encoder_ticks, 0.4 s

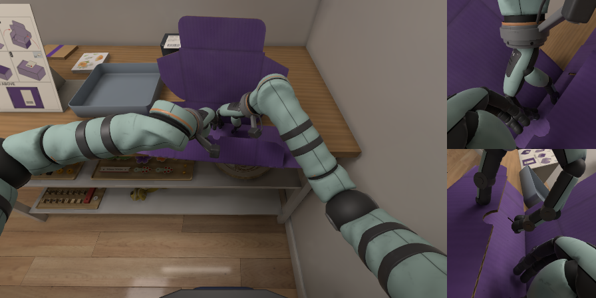R joints 57 15 -18 87 72 -94 7, 595 -10 858, 13 6 -99, 49 86 11, 30, tips 12 19 105, 18 61 105, 4 61 106. L joints 75 46 -60 118 59 -92 95, 536 38 900, 21 -6 -97, -92 32 -22, 30, tips 13 -19 104, 18 -61 105, 4 -61 105. Torso joints 176. Base. Head 0 40. Camera 184 0 1285, 61 0 -79, 0 -100 0
2701,2217,1839,3036,2870,976,2127,30,12,19,105,18,61,105,4,61,106,2904,2574,1364,3394,2724,1001,3127,30,13,-19,104,18,-61,105,4,-61,105,176,0,0,2048,2049,2504

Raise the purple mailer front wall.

2693,2213,1840,3027,2863,993,2111,33,19,15,106,18,60,105,3,61,106,2906,2562,1361,3337,2730,1047,3074,17,12,-26,103,18,-61,105,4,-61,105,176,0,0,2048,2050,2504
